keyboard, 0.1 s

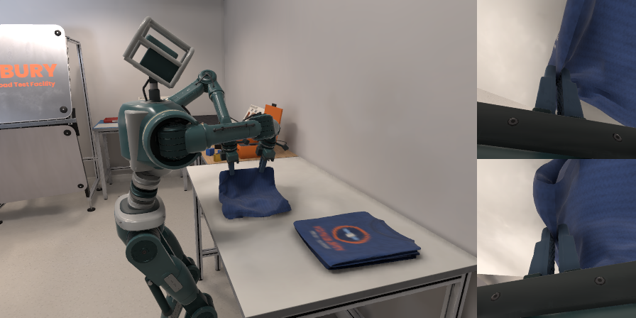R 105 453 1370, -20 96 20, 25 25 -93, 7. L -35 452 1331, 5 96 27, 29 25 -92, 4. Base. Camera 581, 0 28 96, 100 1 0

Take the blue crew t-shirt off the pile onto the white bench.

R> a3 f9 w10 i1 x2 L> a3 f9 w10 i1 x4
